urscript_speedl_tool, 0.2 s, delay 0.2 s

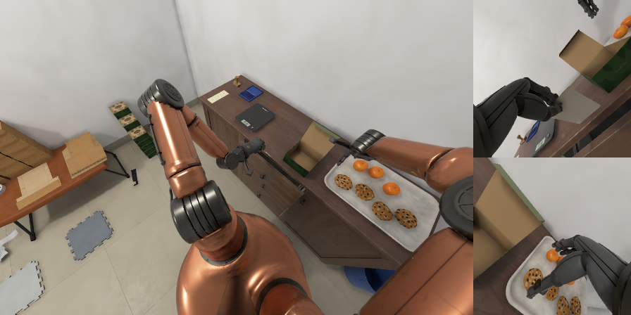R 448 558 351, 0 100 0, 74 0 67, 81, tips 13 -10 103, 18 89 104, 3 90 105, -11 90 102. L 120 627 441, 45 80 40, -60 60 -53, 0, tips 13 -34 104, 20 -42 105, 6 -43 105, -8 -36 46. Camera 1544, 0 85 53, 100 0 0

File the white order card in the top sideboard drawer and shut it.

speedl(in_tool([0.000, 0.000, 0.000, 0.00, 0.00, 0.00]), a=5) # right
rq_move(0) # right
set_thumb([0.000, 0.000, 0.000]) # right
set_index([0.000, 0.000, 0.000]) # right
set_middle([0.000, 0.000, 0.000]) # right
set_ring([0.000, 0.000, 0.000]) # right
speedl(in_tool([0.012, 0.003, -0.008, -0.24, 0.01, 0.00]), a=5) # left
rq_move(255) # left
set_thumb([0.000, 0.000, 0.000]) # left
set_index([0.000, 0.000, 0.000]) # left
set_middle([0.000, 0.000, 0.000]) # left
set_ring([0.000, 0.000, 0.000]) # left
